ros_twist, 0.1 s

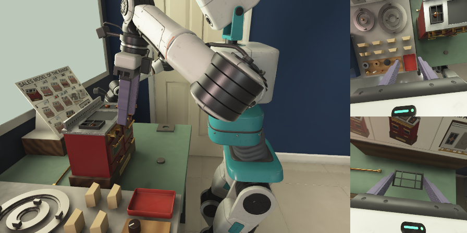R 720 -203 64, 50 1 -87, 2 -100 0, 100. L 365 320 364, 20 0 -98, 0 -100 0, 63. Base. Camera 169 871 592, 11 -92 -38, -99 -12 -1

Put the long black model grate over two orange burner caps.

right_twist: {linear: {x: -0.208, y: -0.067, z: 0.088}, angular: {x: 0.00, y: 0.00, z: 0.00}}
right_gripper: {position: 0.090}
left_twist: {linear: {x: 0.000, y: 0.000, z: 0.000}, angular: {x: 0.00, y: 0.00, z: 0.00}}
left_gripper: {position: 0.063}
cmd_vel: {linear: {x: 0.000, y: 0.000}, angular: {z: 0.00}}
